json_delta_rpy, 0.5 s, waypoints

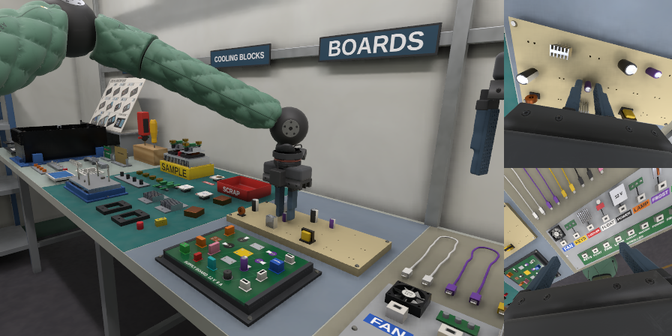R 740 8 231, 0 0 -100, 0 -100 0, 110. L 758 474 26, 0 0 -100, 28 -96 0, 23. Camera 332 -116 308, 48 85 -23, 87 -49 1

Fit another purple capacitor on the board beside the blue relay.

{"right": {"position": {"x": -0.2, "y": 0.1, "z": 0.1}}, "left": {"position": {"x": 0.0, "y": 0.0, "z": -3.7}, "rotation": {"roll": 0.0, "pitch": -0.1, "yaw": 0.0}, "grip": 0.00}}
